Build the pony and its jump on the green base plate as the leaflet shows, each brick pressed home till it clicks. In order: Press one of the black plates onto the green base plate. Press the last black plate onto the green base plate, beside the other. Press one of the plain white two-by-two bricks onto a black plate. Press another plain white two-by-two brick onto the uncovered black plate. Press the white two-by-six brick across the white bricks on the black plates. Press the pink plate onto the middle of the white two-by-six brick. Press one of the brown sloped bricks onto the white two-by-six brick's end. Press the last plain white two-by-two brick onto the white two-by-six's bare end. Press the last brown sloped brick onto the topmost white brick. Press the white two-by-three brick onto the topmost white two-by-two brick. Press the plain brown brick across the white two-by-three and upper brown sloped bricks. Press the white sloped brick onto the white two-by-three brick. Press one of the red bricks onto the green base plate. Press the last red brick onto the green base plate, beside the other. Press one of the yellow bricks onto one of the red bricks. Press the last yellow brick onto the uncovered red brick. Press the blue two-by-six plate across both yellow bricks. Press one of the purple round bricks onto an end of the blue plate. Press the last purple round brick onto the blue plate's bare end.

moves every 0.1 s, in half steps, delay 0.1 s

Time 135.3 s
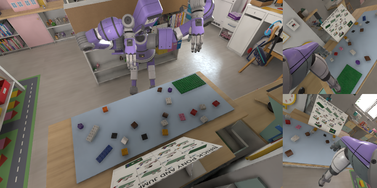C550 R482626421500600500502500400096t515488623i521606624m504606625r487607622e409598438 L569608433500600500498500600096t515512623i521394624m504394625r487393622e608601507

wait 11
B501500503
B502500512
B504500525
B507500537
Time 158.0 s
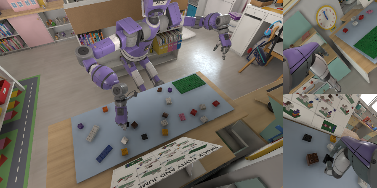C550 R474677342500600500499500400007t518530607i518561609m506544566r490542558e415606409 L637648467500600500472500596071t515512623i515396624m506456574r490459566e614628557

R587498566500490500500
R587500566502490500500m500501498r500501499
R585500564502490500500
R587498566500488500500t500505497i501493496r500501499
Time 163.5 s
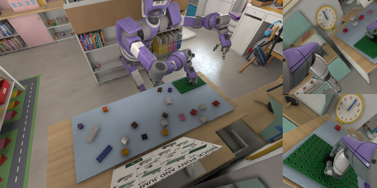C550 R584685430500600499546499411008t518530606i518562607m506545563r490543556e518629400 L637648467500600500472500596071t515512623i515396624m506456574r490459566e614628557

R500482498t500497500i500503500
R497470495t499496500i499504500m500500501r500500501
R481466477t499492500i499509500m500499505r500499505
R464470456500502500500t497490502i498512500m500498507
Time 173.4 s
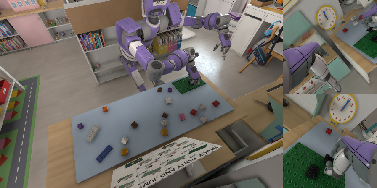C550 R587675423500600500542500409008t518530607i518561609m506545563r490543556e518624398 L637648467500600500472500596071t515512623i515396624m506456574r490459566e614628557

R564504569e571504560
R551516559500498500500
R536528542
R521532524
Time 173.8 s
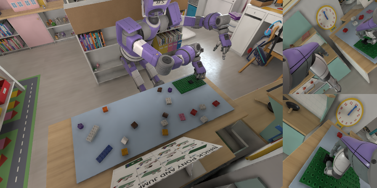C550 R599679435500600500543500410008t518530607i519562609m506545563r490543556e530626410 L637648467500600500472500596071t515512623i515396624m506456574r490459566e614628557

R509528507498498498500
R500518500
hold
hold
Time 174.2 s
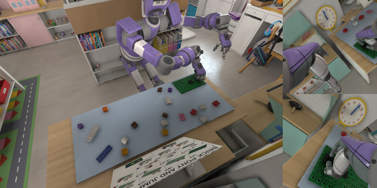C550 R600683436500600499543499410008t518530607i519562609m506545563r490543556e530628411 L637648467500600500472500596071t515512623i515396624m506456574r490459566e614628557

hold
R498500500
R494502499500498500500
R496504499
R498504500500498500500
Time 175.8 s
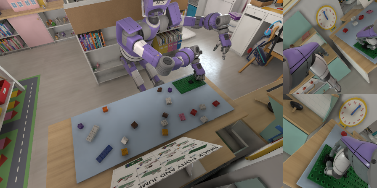C550 R599683436501600499545499411008t518530607i518562609m506545563r490543556e530629411 L637648467500600500472500596071t515512623i515396624m506456574r490459566e614628557

R498522500
R498526500
R498526498t500504498i501492497
hold
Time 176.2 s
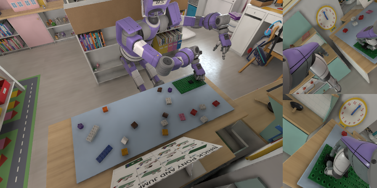C550 R599684436502600499545498411008t517531605i518563607m506545563r490543556e529629411 L637648467500600500472500596071t515512623i515396624m506456574r490459566e614628557

hold
R500510500502502502500
R500500500e504492501
R500494500
R500494502
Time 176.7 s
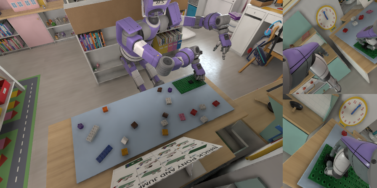C550 R599683436501600500544499410008t517530606i518562608m506545563r490543556e530628411 L637649467500600500472500596071t515512623i515396624m506456574r490459566e614628557

R500494500t500502498i501494498
Rt500500499i501496499m500500501
Rm500499502r500499502
Ri501496498m500499503
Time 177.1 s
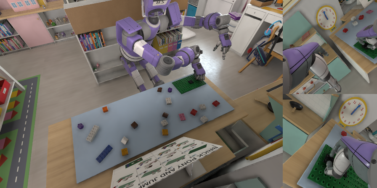C550 R599683436501600500544499410008t517530607i518561608m506545563r490543556e530628411 L637648467500600500472500596071t515512623i515396624m506456574r490459566e614628557

Rt500502498r500499502
R500502502498500500500
R500504502
R500506500
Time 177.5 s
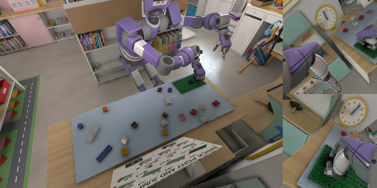C550 R599683436501600499544498410008t517530606i518562608m506544566r490542559e530628411 L637648467500600500472500596071t515512623i515396624m506456574r490459566e614628557

R500506500
R502504500
hold
R500502502t500501499m500500501r500500501
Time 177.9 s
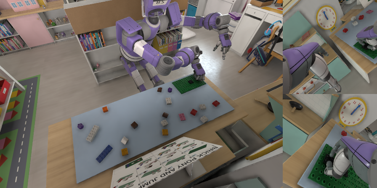C550 R599684436501600499544498410008t517530606i518562608m506544566r490542559e530628411 L637648467500600500472500596071t515512623i515396624m506456574r490459566e614628557

R498502502t500502499i500495498
Rt501503498i501494497m500500499r500500499
R496502497m500501498r500501498
R498502498t500504498i501493497m500500497
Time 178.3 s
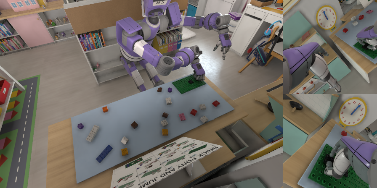C550 R599684437501600499544498410008t517530606i518562608m506544566r490542559e530628411 L637648467500600500472500596071t515512623i515396624m506456574r490459566e614628557

R503502496i501492497m500501498r500501498
R502504498
R502506500t501504497m500501499
R500514500
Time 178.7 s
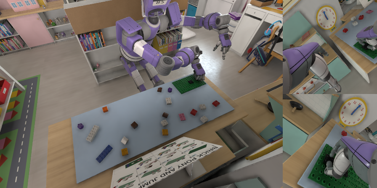C550 R599684436501600499544498410008t517530607i518562608m506545563r490543556e530628411 L637648467500600500472500596071t515512623i515396624m506456574r490459566e614628557

R500522500
R500522500
R500522500
hold
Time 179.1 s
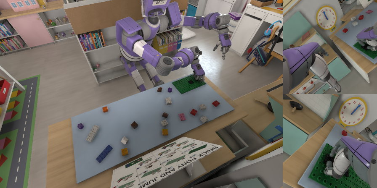C550 R599685437502600498544498410008t517530606i518562607m506545563r490543556e530629411 L637648467500600500472500596071t515512623i515396624m506456574r490459566e614628557

hold
R500512500t500503499i501494499
R500504500t500501500i500498500
R500500500t500499500i500501500
R500496500t500498500
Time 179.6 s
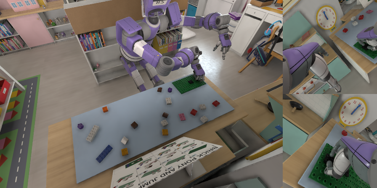C550 R599685437501600499544498410008t517530606i518562608m506545563r490543556e530629411 L637649467500600500472500596071t515512623i515396624m506456574r490459566e614628557

R500488500t500497501i500502500
R500476500t500497500i500503500
R500466500t499493500i499508500m500499505r500498504
R500458500t497489500i498513500m500498507r500497506e505472495
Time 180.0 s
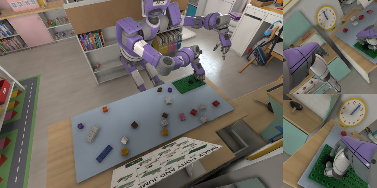C550 R599681437501600499544498410013t517527606i518565608m506545563r490543556e530627411 L637648467500600500472500596071t515512623i515396624m506456574r490459566e614628557

R500452500t499491500m500498507r500498507
R500456500t500495500m500500506r500499505
R500474500m500500504r500500504
hold
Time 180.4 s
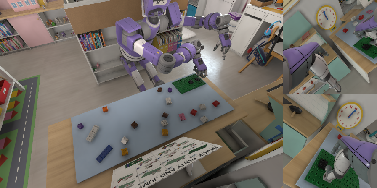C550 R599672437501600499544498410028t516517607i516577608m506543572r490540564e531622410 L637648467500600500472500596071t515512623i515396624m506456574r490459566e614628557

Rm500500501
Rm500500501
hold
Rt501498504i500503506m500500505
Rt503491512i501512514m499505522
Rt500482516i503521516m498527543
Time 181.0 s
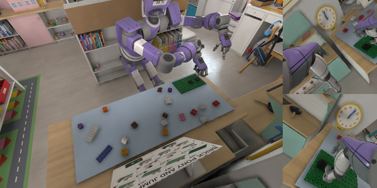C550 R599671437501600499544498410031t517515609i516580612m506543578r490540566e531622410 L637648467500600500472500596071t515512623i515396624m506456574r490459566e614628557

Rt498477512i505522509m498552543
Rt498482505i505511503m499554526
Rt499490500i505504500m502533506
Rt499496499i503502500m502516500
